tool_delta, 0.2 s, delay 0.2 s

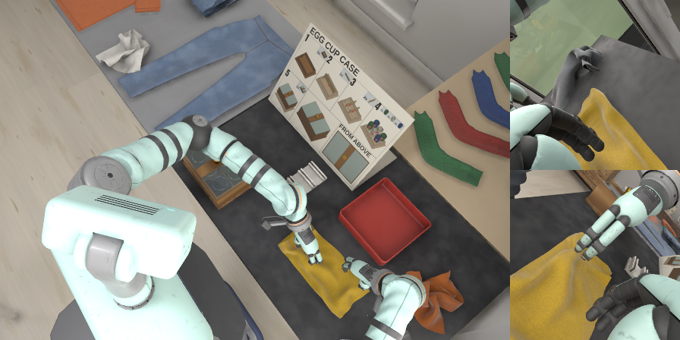R 258 1165 244, -2 100 2, -59 -3 80, 42, tips 13 12 104, 18 67 106, 3 66 105. L 133 1169 312, 2 100 -3, -62 4 78, 41, tips 13 -12 104, 18 -66 105, 4 -67 105. Base. Camera 1228, 0 90 43, 100 0 0

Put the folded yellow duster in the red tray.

R495532507500500500501t500500500i500500500m500500500 L516475503500500500501t500500500i500500500m500501500
